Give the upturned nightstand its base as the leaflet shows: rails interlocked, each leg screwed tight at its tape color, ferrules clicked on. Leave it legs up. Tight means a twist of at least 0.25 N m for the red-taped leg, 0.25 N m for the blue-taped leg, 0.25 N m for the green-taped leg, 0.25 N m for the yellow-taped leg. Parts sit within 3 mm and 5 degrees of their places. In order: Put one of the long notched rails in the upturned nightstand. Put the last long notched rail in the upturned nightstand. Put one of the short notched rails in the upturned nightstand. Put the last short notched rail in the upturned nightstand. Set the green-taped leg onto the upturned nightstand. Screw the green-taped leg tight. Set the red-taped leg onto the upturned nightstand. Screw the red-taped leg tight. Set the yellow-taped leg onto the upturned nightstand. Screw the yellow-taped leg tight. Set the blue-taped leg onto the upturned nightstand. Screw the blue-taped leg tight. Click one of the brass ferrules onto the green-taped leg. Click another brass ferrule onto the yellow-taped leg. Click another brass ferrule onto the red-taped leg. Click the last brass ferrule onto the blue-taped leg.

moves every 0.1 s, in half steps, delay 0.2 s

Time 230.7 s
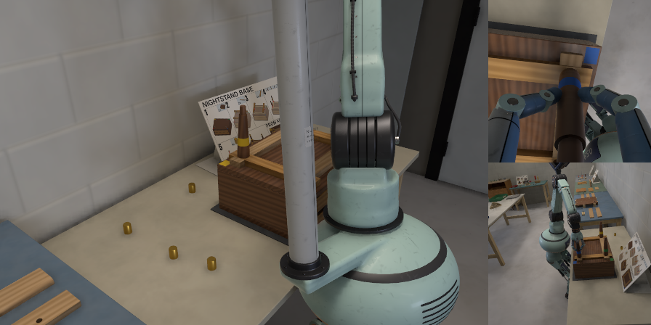C528 R582617555501600501536501407023t500481646i516510646m484512645e559503489

R498500499500526500500
hold
hold
Rt500527484i466482474m531479476
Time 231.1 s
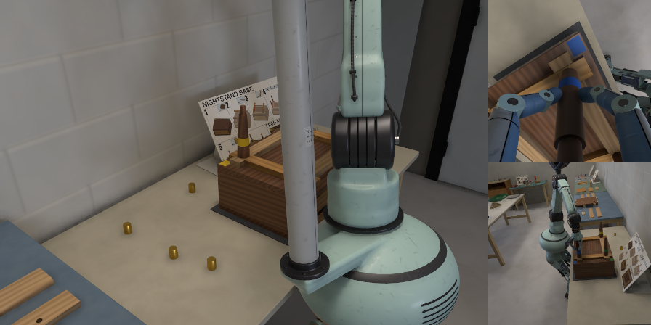C528 R583617555501600501484501401023t500481646i516510646m484511645e559503489

R497500501499496502500t500510496i487493494m512491494
R497500501499488502500t500499500i501500500m499500500
R498500499500476500500t500497500i502501500m497501500
R498500499500438500500t500495500i504502500m496502500
R497502501500400500500t500493500i507504500m493504500
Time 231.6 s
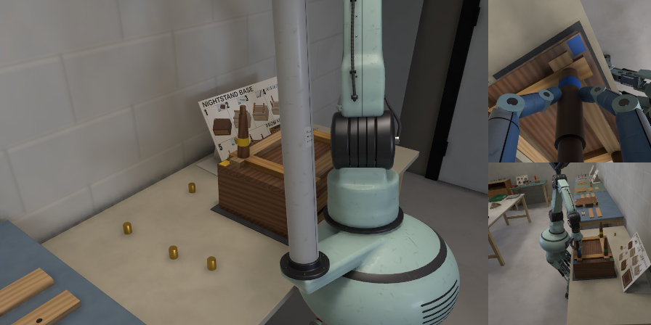C528 R582617555500600500487500401025t500480646i517511647m483512646e559503489

R499500502502384501500t500493500i508503500m495502501
R500500500502380501500t500496500i505502500
R501500498500382500500i502500500
R500500500500378500500i499500500
